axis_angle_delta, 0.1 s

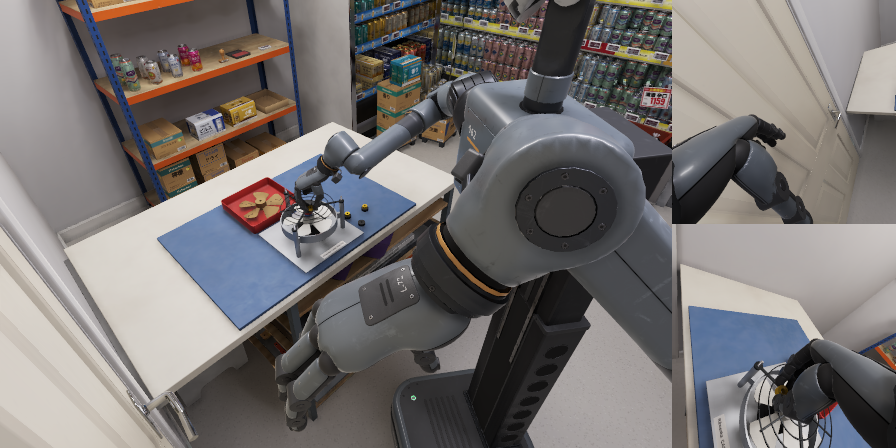R 453 -371 196, -2 1 -100, 97 -26 -2, 10, tips 17 34 123, 25 60 124, 6 61 124, -13 42 58. L 429 416 616, 0 0 -100, -100 0 0, 96, tips 17 13 122, 29 -106 123, 6 -107 125, -18 -107 121. Base. Camera 459 601 946, -6 -76 -65, -99 12 -5

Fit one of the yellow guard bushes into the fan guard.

right position: 3.7 2.0 0.1; rotation: 0.08 -0.09 0.99 4.0; gripper: 0.0; thumb: 0.1 0.7 -0.2; index: 0.0 -0.3 -0.1; middle: 0.0 -0.4 -0.1; ring: 0.0 0.0 -0.1
left position: 0.0 0.0 0.0
base: 0.0 0.0 0.0
